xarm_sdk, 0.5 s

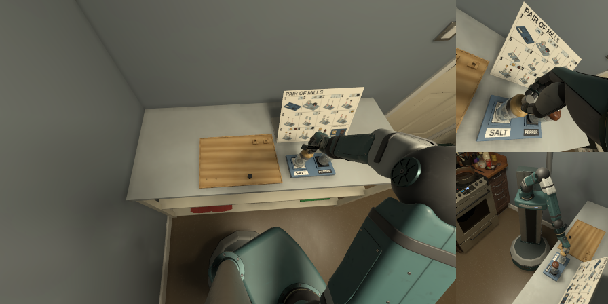R 492 392 190, 0 0 -100, 76 65 0, 17, tips 16 30 124, 23 62 125, 7 63 125. Base. Head 62 62. Camera -30 230 885, 22 42 -88, 88 -47 0
arm.set_servo_cartesian([492.1, 392.1, 190.0, -179.9, -0.1, 130.6])
arm.set_gripper_position(154)
arm.move_thumb(15.6, 30.5, 124.4)
arm.move_index(23.4, 62.3, 125.5)
arm.move_middle(6.6, 63.5, 125.3)
base.move(0.0, 0.0, 0.0)
head.move(62.0, 61.9)

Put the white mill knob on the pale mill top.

arm.set_servo_cartesian([492.0, 392.3, 184.4, -180.0, 0.0, 130.5])
arm.set_gripper_position(21)
arm.move_thumb(16.4, 39.3, 122.3)
arm.move_index(22.7, 58.5, 124.5)
arm.move_middle(6.4, 58.9, 123.6)
